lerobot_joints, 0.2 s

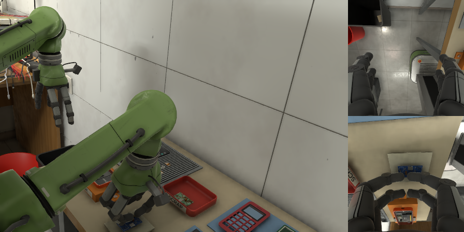R joints -4 -36 67 78 140 138 -42, 400 -122 762, 0 21 -98, -100 4 0, 4, tips 18 -10 130, 18 10 130, -18 9 130, -18 -9 130. L joints 17 -37 91 57 58 -145 131, 422 299 826, 0 0 -100, 0 -100 0, 126, tips 18 74 147, 18 -74 147, -18 -74 147, -18 74 147. Torso joints 616. Base. Camera 103 -520 1205, 65 65 -40, 73 -67 10
{"right_j1.pos": -4.1, "right_j2.pos": -35.9, "right_j3.pos": 66.9, "right_j4.pos": 78.5, "right_j5.pos": 140.2, "right_j6.pos": 137.9, "right_j7.pos": -42.0, "right_grip.pos": 3, "right_thumb_x.pos": 18.5, "right_thumb_y.pos": -10.0, "right_thumb_z.pos": 130.5, "right_index_x.pos": 18.4, "right_index_y.pos": 10.0, "right_index_z.pos": 130.2, "right_middle_x.pos": -18.4, "right_middle_y.pos": 9.4, "right_middle_z.pos": 130.3, "right_ring_x.pos": -18.4, "right_ring_y.pos": -9.4, "right_ring_z.pos": 130.2, "left_j1.pos": 16.6, "left_j2.pos": -36.6, "left_j3.pos": 91.2, "left_j4.pos": 57.1, "left_j5.pos": 58.0, "left_j6.pos": -145.3, "left_j7.pos": 131.4, "left_grip.pos": 100, "left_thumb_x.pos": 18.4, "left_thumb_y.pos": 74.0, "left_thumb_z.pos": 146.6, "left_index_x.pos": 18.4, "left_index_y.pos": -74.1, "left_index_z.pos": 146.5, "left_middle_x.pos": -18.4, "left_middle_y.pos": -74.1, "left_middle_z.pos": 146.5, "left_ring_x.pos": -18.4, "left_ring_y.pos": 74.1, "left_ring_z.pos": 146.5, "t1.pos": 616.2, "forward.pos": 0.0, "left.pos": 0.0, "turn_left.pos": 0.0}

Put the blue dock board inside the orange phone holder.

{"right_j1.pos": -4.1, "right_j2.pos": -35.8, "right_j3.pos": 66.1, "right_j4.pos": 78.8, "right_j5.pos": 140.8, "right_j6.pos": 137.1, "right_j7.pos": -41.4, "right_grip.pos": 3, "right_thumb_x.pos": 18.5, "right_thumb_y.pos": -9.6, "right_thumb_z.pos": 130.8, "right_index_x.pos": 18.4, "right_index_y.pos": 10.3, "right_index_z.pos": 130.3, "right_middle_x.pos": -18.4, "right_middle_y.pos": 9.6, "right_middle_z.pos": 130.4, "right_ring_x.pos": -18.4, "right_ring_y.pos": -9.7, "right_ring_z.pos": 130.3, "left_j1.pos": 16.6, "left_j2.pos": -36.6, "left_j3.pos": 91.2, "left_j4.pos": 57.1, "left_j5.pos": 58.0, "left_j6.pos": -145.3, "left_j7.pos": 131.4, "left_grip.pos": 100, "left_thumb_x.pos": 18.4, "left_thumb_y.pos": 74.0, "left_thumb_z.pos": 146.6, "left_index_x.pos": 18.4, "left_index_y.pos": -74.1, "left_index_z.pos": 146.5, "left_middle_x.pos": -18.4, "left_middle_y.pos": -74.1, "left_middle_z.pos": 146.5, "left_ring_x.pos": -18.4, "left_ring_y.pos": 74.1, "left_ring_z.pos": 146.5, "t1.pos": 616.2, "forward.pos": 0.0, "left.pos": 0.1, "turn_left.pos": 0.0}
